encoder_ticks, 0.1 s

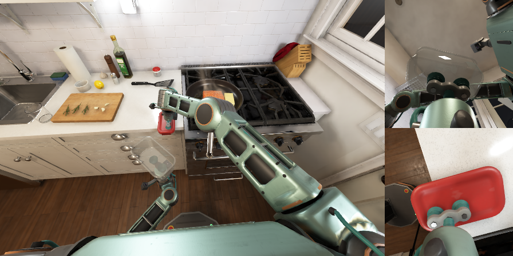R joints 94 -23 36 37 39 -42 83, 646 95 923, 7 15 -99, 100 -2 7, 40. L joints -2 5 138 96 -60 -88 63, 344 106 1066, 0 0 100, -71 -70 0, 0. Torso joints 759. Camera 125 -5 1552, 61 -5 -79, -7 -100 0
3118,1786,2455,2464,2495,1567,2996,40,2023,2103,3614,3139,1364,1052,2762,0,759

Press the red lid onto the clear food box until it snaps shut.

3116,1787,2455,2465,2494,1570,2995,0,2023,2103,3613,3139,1364,1052,2761,0,759
